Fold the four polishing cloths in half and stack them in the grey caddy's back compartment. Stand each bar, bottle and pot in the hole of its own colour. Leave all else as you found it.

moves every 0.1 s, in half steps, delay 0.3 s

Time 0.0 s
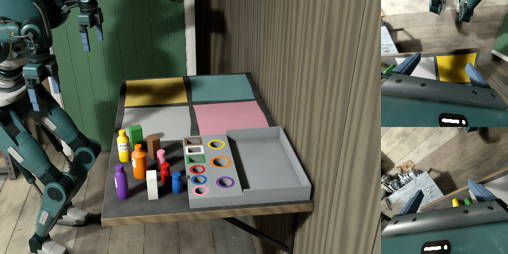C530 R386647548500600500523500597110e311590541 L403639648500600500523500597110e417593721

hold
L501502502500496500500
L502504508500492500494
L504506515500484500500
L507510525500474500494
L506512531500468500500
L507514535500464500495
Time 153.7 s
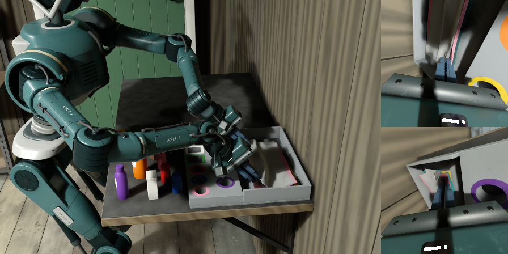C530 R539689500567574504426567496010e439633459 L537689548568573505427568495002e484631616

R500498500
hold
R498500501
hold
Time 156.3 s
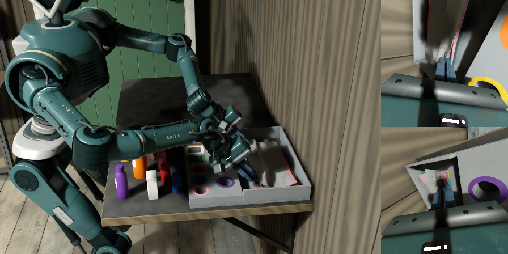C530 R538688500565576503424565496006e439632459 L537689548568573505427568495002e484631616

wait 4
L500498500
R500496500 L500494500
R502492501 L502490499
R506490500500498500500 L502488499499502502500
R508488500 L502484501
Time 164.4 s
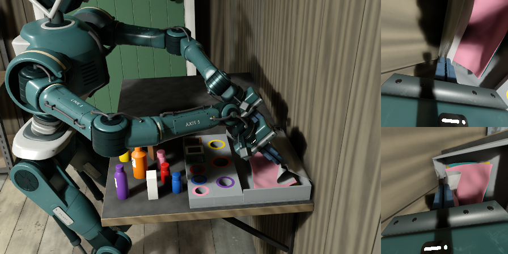C530 R555675501570572505428570495002e448628467 L552675549569572504428569496002e484625614

R480520501 L481520499
R479518499501500502500 L481518499499500502500
R481518497 L481518499
R481518499 L481518499
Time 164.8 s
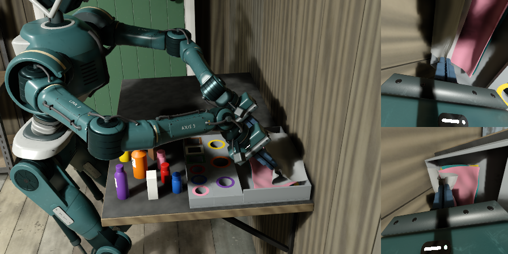C530 R551679501568573504427569495002e446630465 L548679548569572504428569496002e484626615

R481516499 L479516499
R479514499 L479514499
R479514499501500502500 L479514499501500502500
R479512499 L481514499
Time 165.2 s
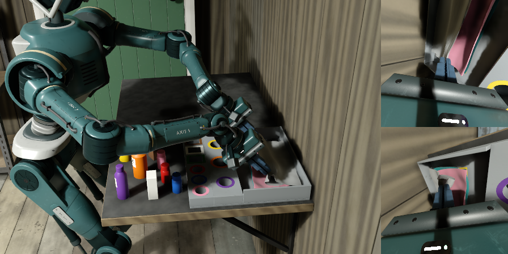C530 R547683500568573504427568495002e444631462 L544683548568573504427568496002e484628616

R481512497 L481512499501500502500
R481512499 L481510499
R485510500499500502500 L485510498
R487508499 L487508499
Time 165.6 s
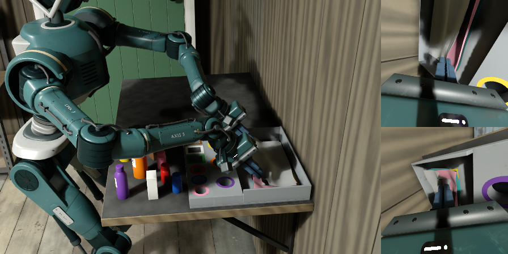C530 R542686500567574504426567495002e441632460 L539686548567574504426567496002e484629617

R492506500 L492506500
R494504500 L496502499
hold
hold
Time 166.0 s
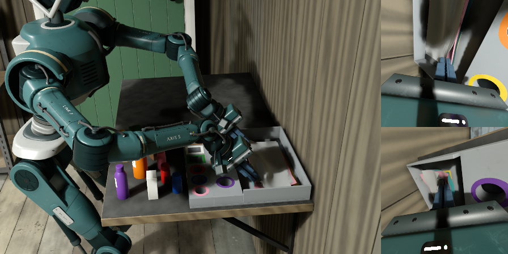C530 R539688500566575504426567495002e439633459 L536688548567574504426567496002e484631617

L500500500
hold
R500500500500500500514 L500500500500500500514
hold
hold
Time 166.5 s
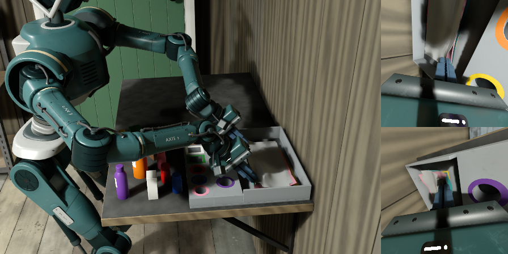C530 R538689500566575504425566495002e439633459 L535689548567574504426567496002e484631617

hold
hold
hold
L498500501501500502500
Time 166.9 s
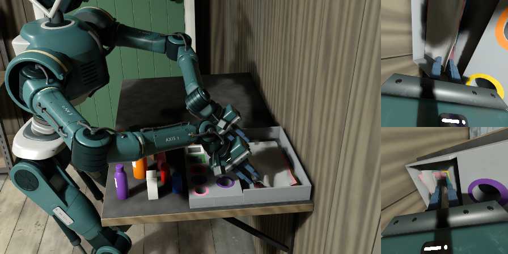C530 R538689500566575504425566495016e439633459 L535689548567574504426567496016e484631617

R498498501 L496498499
R496496499501500502500 L494496500499500502500
R492492500501500504500 L491494498499500504500
R490488501502500506500 L490488501500500506500
R487484499500500506500 L487484499500500506500
R485480498 L485480500500498506500
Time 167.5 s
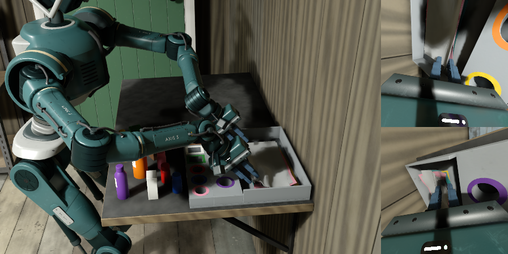C530 R537688500566575504425566495016e438633458 L534688548566575504425566496016e484630617

R483476498500500506500 L481478499500500506500
R483470498500500508500 L481470499500500508500
R482464501501500510506 L484464500501500510505
R481458499499500513500 L483456498499500513500
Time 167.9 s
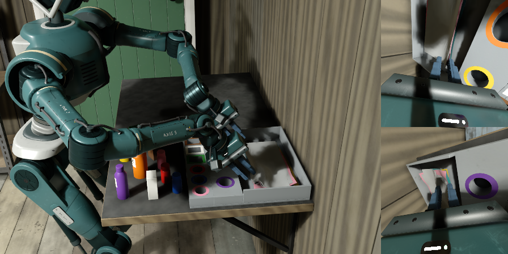C530 R534685500563578504422563495016e437631457 L531685547562578504422562495016e485629618

R481452499498500515505 L481452499498500517506
R480448501499500519500 L479446499499500519500e502480499
R480446501499502521504e509462504 L478446502499500519504
R478450502501504520500 L477450506499502519500
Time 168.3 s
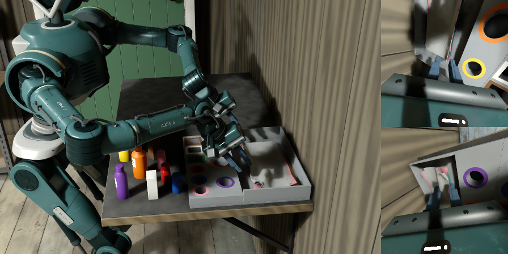C530 R531676499556583504418556495026e437627456 L528676547556583503417556495025e485625619

R472460505503510520504 L473458515499502521503
R467474509505516519500 L469468525501504520500
R464484514507522519504 L465476534501506520503
R461492516507526519500 L461482541502506522500
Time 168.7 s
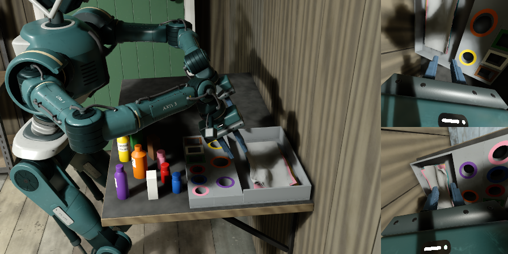C530 R526666499544590503410544497034e438620457 L523665548543590502410544495034e486620620

R459496519507528519503 L460484546502506522503
R459498519509530518500 L462488545501506520500
R458498519508530516500 L464488545501506518500
R456500520508532514500 L468490544500504516500
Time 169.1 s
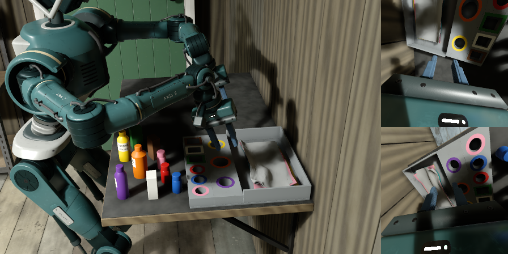C530 R518662502532595501406531515041e439617458 L515660556529596501404529499040e486618627

R454502520505532513503 L470492545502504514503e498494546
R454504520505534511500 L475494546501504510500e497492544
R454506520504534509500 L479494545500504508500e495488545
R454506522504534509500 L480496542500504508500e494492541
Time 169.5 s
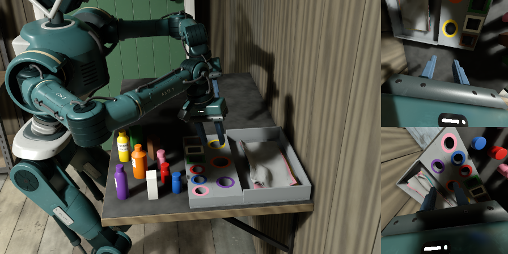C530 R509662507521598501409519538044e440616458 L508658565517599500402517503043e486618636

R454506522503534510503 L480496542500502508503e493498543
R454504522503536510500 L480494542500502508500e492494539
R454506522504536509500 L479496545502504506500e489488544
R454506522504534509500 L478496543502504506500
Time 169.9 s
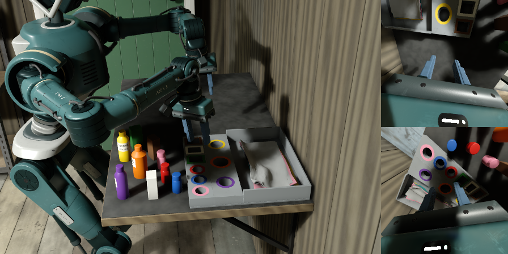C530 R499663511514599499421512560047e439616457 L503657574511599500401511506046e485616646

R454504522504534507503e501496502 L480494542500504508503
R453506525503534510500e500492500 L481494544500504508500
R455506524503534510500 L479496545500502508500
R460506521504530507500 L481496538500502506500
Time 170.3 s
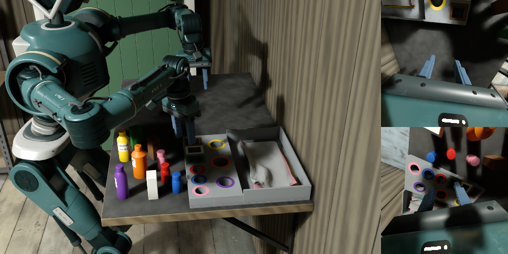C530 R489664516508600499438506578050e439616457 L498656583507600500401507508049e483615655

R467504517503526505500 L485496531499502504500
R476504512503520505500 L489496521501502504500
R486502508501512504500 L493498514
R493502504 L498500507
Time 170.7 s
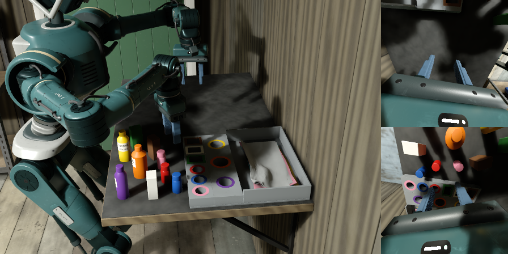C530 R480665520503600500458501591050e439616457 L494655592502600499401502510049e480615663

hold
hold
L500500500
R502500499
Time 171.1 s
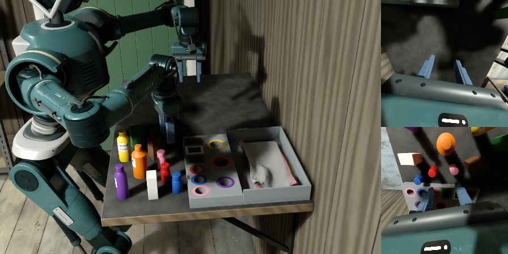C530 R477666522501600500465500594050e439616457 L493654595500600500401500511049e479616666

R508500498500496500500
R517502493499492498500
R530504490499482496500
R544504486497474497500
R557504481497468495500
R565506479496466493500
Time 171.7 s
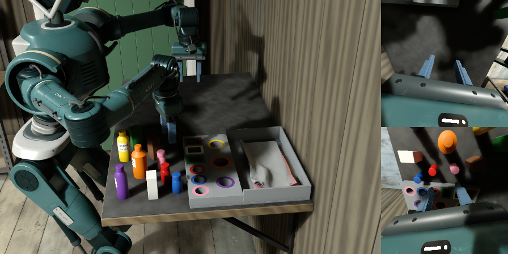C530 R479666521501600500462500593050e439616457 L493654595500600500401500511049e479616666

R569506478496462493500
R567506480494462493500
R567506480496462491500e516494514
R569508480496462491497
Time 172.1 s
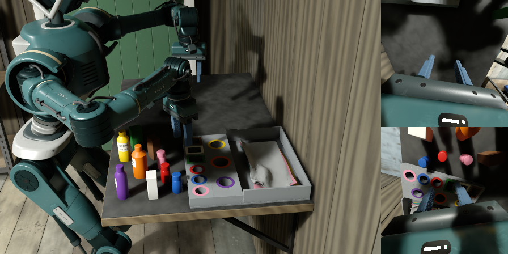C530 R490667518505600499443504582050e441617459 L493654595500600500401500511049e479616666

R569506478496462493500
R569506478496462493500
R569506480496462491500
R569506480496462491500
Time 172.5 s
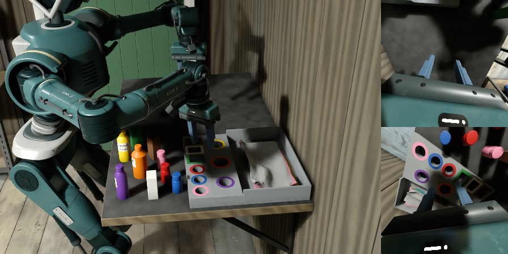C530 R505668514510599497423510563049e445617462 L493654595500600500401500511049e479615666

R567506480496462493500
R569506480496460493500
R570506482496460491500
R568506482494462491497
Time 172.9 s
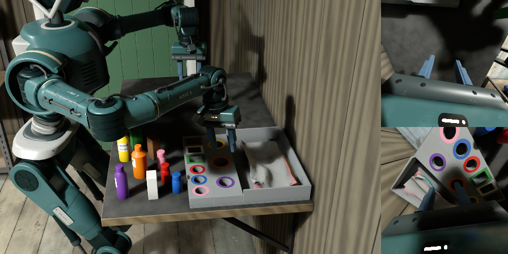C530 R519670509516599498409515539047e449618466 L493654595500600500401500511049e479616666

R559506482496466493497e524500529
R550504485496472493500
R537502490497480495500
R524502496499488496500
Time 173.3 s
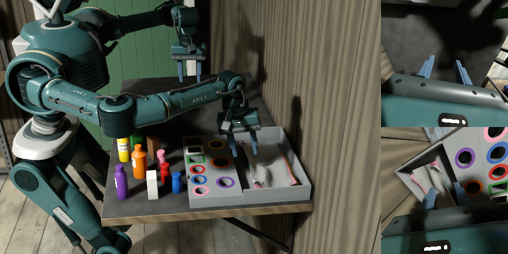C530 R534671505521598500403521511044e454620473 L493654595500600500401500511049e479616666

R512500497499494498500
hold
hold
hold
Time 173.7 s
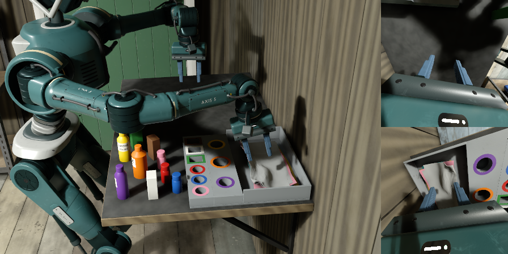C530 R542672503523597502403523495044e458620477 L493654595500600500401500511049e479615666

R502504499
R504510499
R506518498501500502500
R508524498499500504500
R510534497500500506500
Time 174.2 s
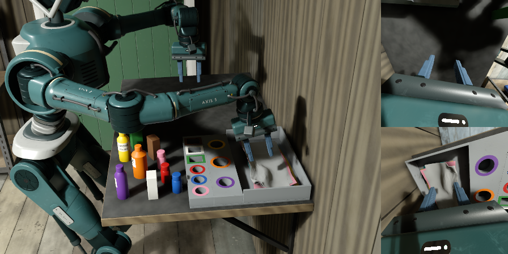C530 R542672502524597502403524494044e458620478 L493654595500600500401500511049e479615666

R512540497500500506500
R511538495499500504500
R511532493499502504500
R508528490
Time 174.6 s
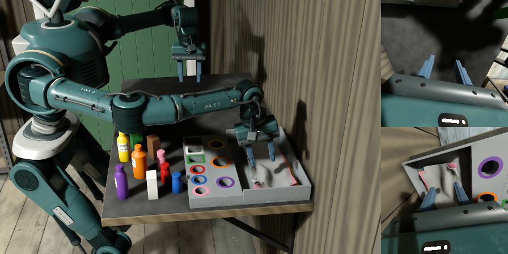C530 R544677502521598501402521494044e460622481 L493654595500600500401500511049e479615666

R505522488
R502520485500500500500
R500516485
R501516487
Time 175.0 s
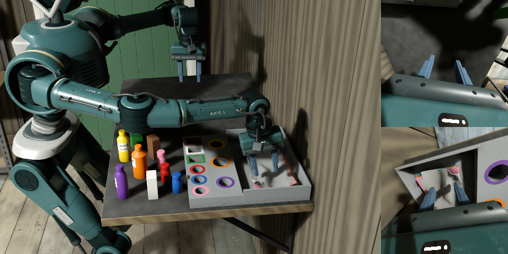C530 R546684501518598501402518495044e462626486 L493654595500600500401500511049e479615666

R501516487
R500514492
R500512494
R501508496
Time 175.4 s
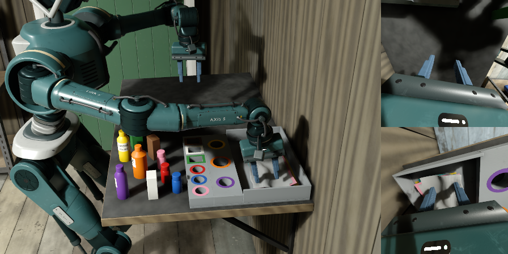C530 R546688498518598501402518495044e462628487 L493654595500600500401500511049e479615666

R499506498
R500502500
hold
hold
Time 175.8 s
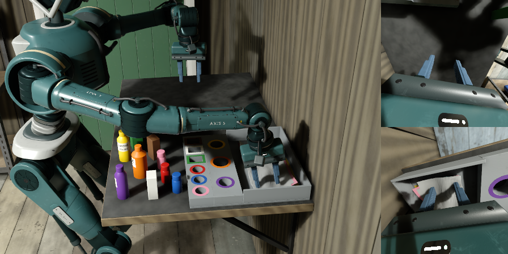C530 R546691496518598501402518495044e462629487 L493654595500600500401500511049e479615666

R500502500
hold
R502504499
hold
R501504502
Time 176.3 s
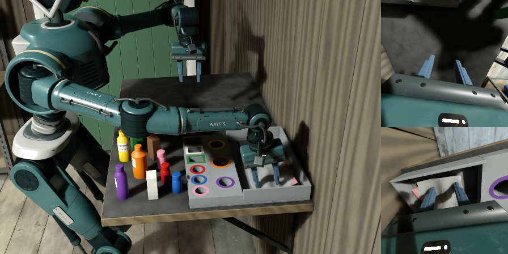C530 R546691496518598501402518495044e462629487 L493654595500600500401500511049e479615666

R501504502
hold
R502504499
R502504499500500500505
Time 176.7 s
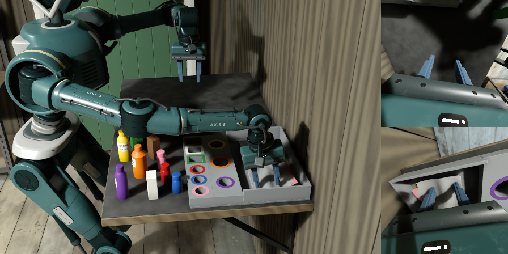C530 R546692496518598501402518495044e462629487 L493654595500600500401500511049e479615666

R504502499
R504500499500500500505
R504502501
R506502500500500500505
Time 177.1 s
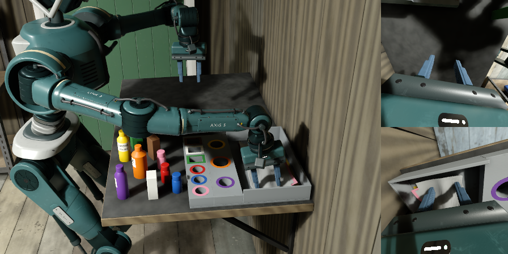C530 R547692496518598501402518494049e463630488 L493654595500600500401500511049e479615666

R506502500
R506502500500500500505
R506502500
R506502500500500500504
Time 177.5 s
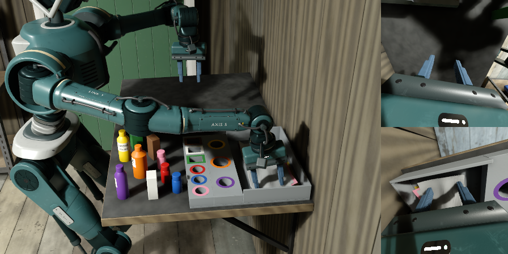C530 R548692496518598501402518494059e463630490 L493654595500600500401500511049e479615666

R506502500
hold
hold
hold
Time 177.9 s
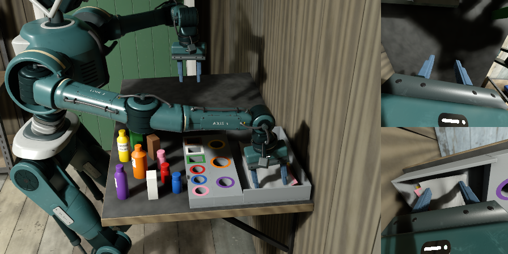C530 R549692496517599501402517495067e465630493 L493654595500600500401500511049e479615666

hold
R500496500
R501492502
R500482500
R498472501
R494464502501498498500
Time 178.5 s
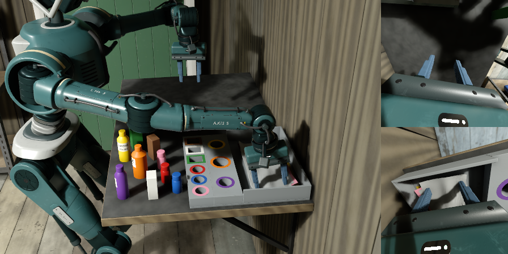C530 R549692496517599501402517495068e465629494 L493654595500600500401500511049e479615666

R491462506501498498495
R488460509499500496500
R485460514499500496496
R481464515501500496500
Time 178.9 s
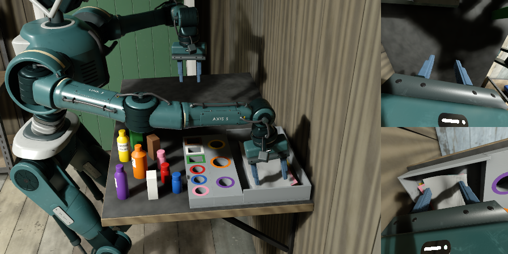C530 R548687497518598501402518494067e464627490 L493654595500600500401500511049e479615666

R482464517501500496500
R484468517501500496500
R487474514501500496497
R490482509
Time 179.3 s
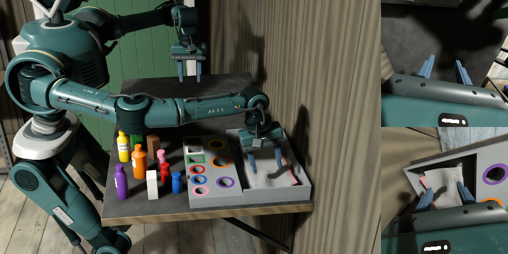C530 R546679499521598501402521494058e460624482 L493654595500600500401500511049e479615666

R493488506
R497494505
hold
hold
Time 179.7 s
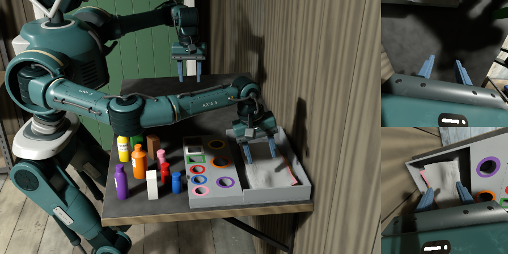C530 R543673502524597502403524494055e458622478 L493654595500600500401500511049e479615666

R500500500499500498500
hold
hold
R492498502501504502500
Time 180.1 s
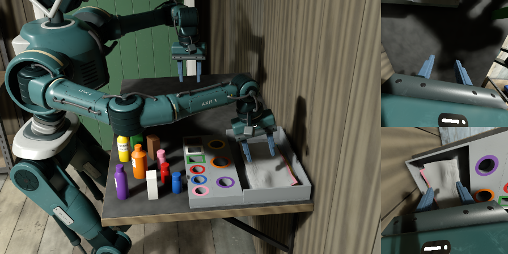C530 R542672503524597502403524494055e458622478 L493654595500600500401500511049e479615666

R483496505503508503500e493490489 Le500502500
R467490509503516505500
R453486510504524507500
R442484515506530509500
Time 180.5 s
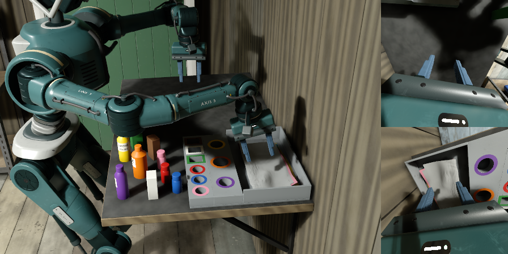C530 R541672503524597501403524496055e457622477 L493654595500600500401500511049e479615666

R434480517507536511497
R430482518507536511500
R428484519505538511500
R428488519504538509500
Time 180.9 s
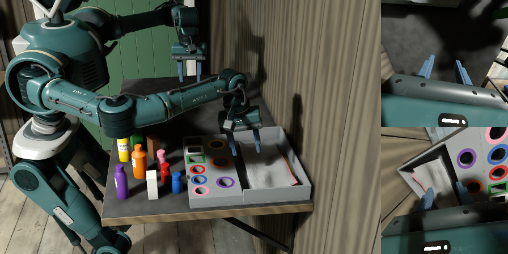C530 R531669505520598501403519515055e454620472 L493654595500600500401500511049e479616666

R431492520504538509500e475492476
R431496522504538509500
R431498522504538509500
R431502522502538508500
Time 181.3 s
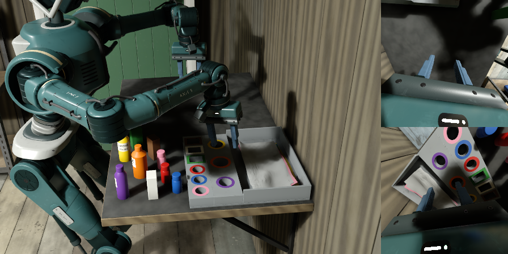C530 R516666509514599500410513542052e448619466 L493654595500600500401500511049e479616666

R433502522502538508500
R433500522502538508500
R433500522502540508500
R433500522504540507500e487496489 Le500502500
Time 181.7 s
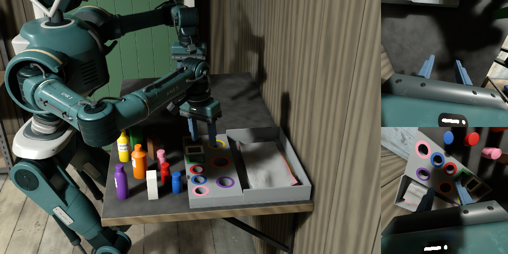C530 R502665514509600499425507565052e444618462 L493654595500600500401500511049e479615666

R433500522504538507500e487496491
R441500520502534508500e487496489
R451502517502528506500
R464502512502522506500
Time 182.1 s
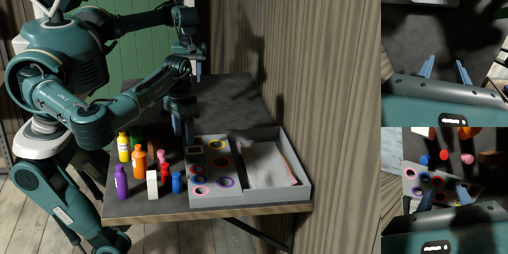C530 R488665518504600499446503584052e441618459 L493654595500600500401500511049e479615666

R477500508501514504500
R489500505
hold
hold
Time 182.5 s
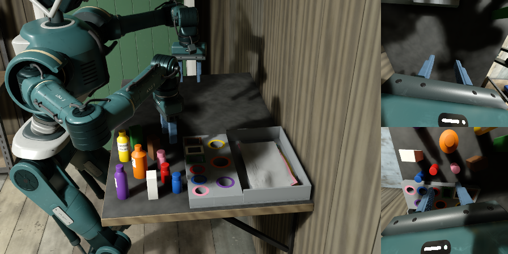C530 R478665521500600500463500593052e439618457 L493654595500600500401500511049e479616666

B497500505
B487499518
B474497536
B462495552
B456494561
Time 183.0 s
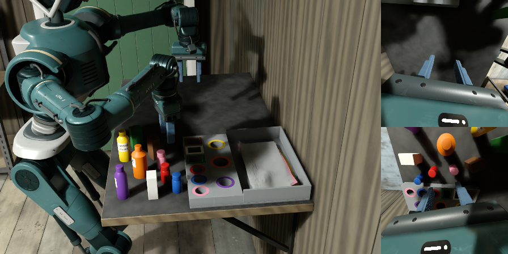C530 R477665522499600500464500593052e439618458 L492654595500600500401500511049e478616667

B457494560
R499500498 B464495551
B475497535
B489498516
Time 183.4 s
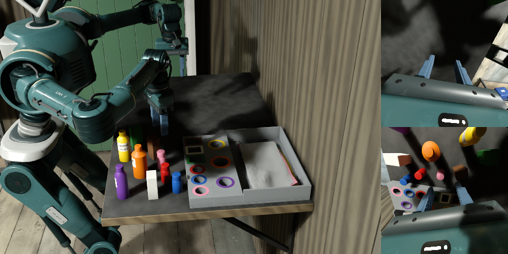C530 R470665535499600500452500588052e441618466 L475654609500600500400500497049e451616678

hold
hold
hold
hold
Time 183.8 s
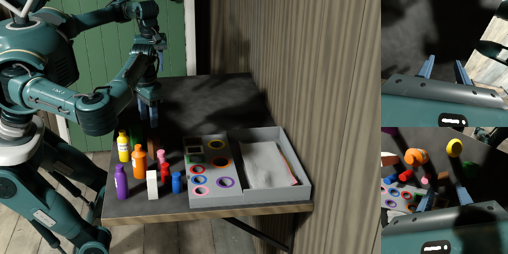C530 R462665544500600500442500582052e441618472 L459654619501600500401501486049e428616685

hold
hold
R500504500
R502510501500502500500
